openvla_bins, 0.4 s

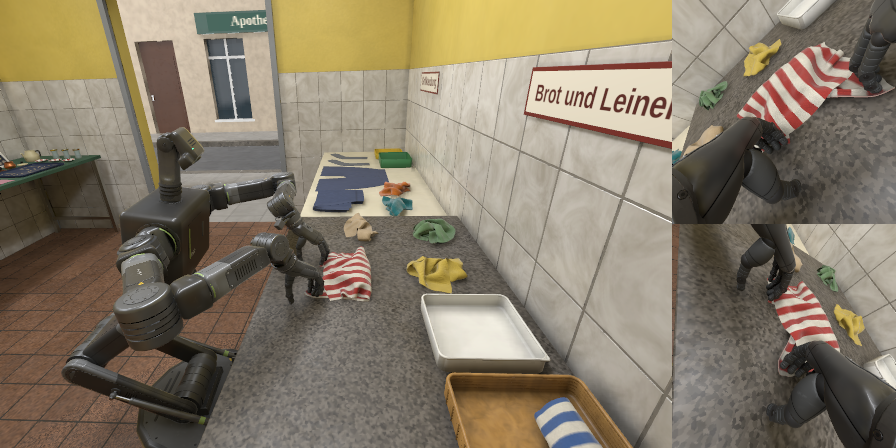R -102 209 975, -2 93 37, 72 -24 65, 56, tips 15 11 124, 21 82 125, 4 82 125, -12 83 122, -27 85 109. L -86 127 1157, -3 91 41, -100 -6 6, 56, tips 15 -12 124, 21 -82 125, 4 -82 125, -12 -83 122, -28 -85 109. Base. Camera 604, -3 -91 -41

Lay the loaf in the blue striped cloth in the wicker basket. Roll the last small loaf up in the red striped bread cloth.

128 128 128 128 128 128 152 128 128 128 128 128 128 129 128 128 128 128 128 128 128 128 123 120 144 129 159 143 148 128 128 128 128 128 128 128 128 128 128 128 128 128 128 128 128 128 128
